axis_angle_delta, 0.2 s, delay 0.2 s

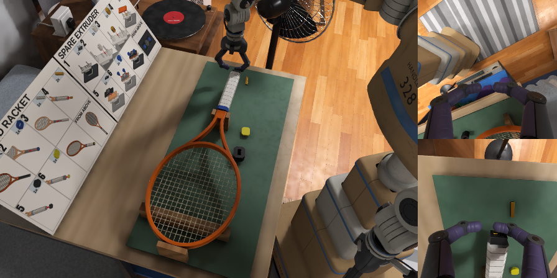R 389 -530 60, 3 5 -100, -87 49 0, 17, tips 0 -17 130, 0 17 130. L 330 247 179, 0 0 -100, 82 57 0, 18, tips 0 18 130, 0 -17 130. Base. Camera 696 386 975, -14 -56 -82, -97 23 0

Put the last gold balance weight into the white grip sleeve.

right position: -5.8 0.9 -1.7; rotation: -0.27 0.13 0.95 9.1; gripper: 1.7; thumb: 0.0 0.0 0.0; index: 0.0 0.0 0.0
left position: -0.1 0.0 0.0; rotation: -0.94 -0.34 0.01 0.1; gripper: 1.8; thumb: 0.0 0.0 0.0; index: 0.0 -0.1 0.0
base: 0.0 0.0 0.0
